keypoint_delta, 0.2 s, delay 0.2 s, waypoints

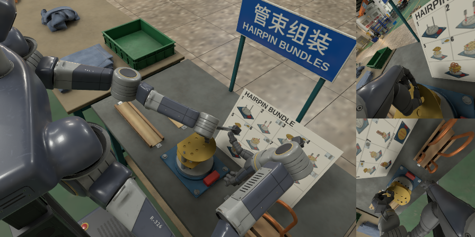R 159 639 409, -61 30 73, 14 95 -28, 96, tips 15 -36 106, 21 130 107, 4 131 108, -12 130 105, -30 124 85. L 125 790 588, 0 100 0, -16 0 -99, 3, tips 18 -33 106, 19 -58 108, 7 -44 71, -10 -40 64, -22 -39 57. Base. Camera 942, 0 76 66, 100 -1 0

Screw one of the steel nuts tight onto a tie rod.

R500499500t500500500i500499500m500499500r501499502l500501499 L500502500500500505500500495t501487493i502512492m500500495r500500495l501499497 B500500500
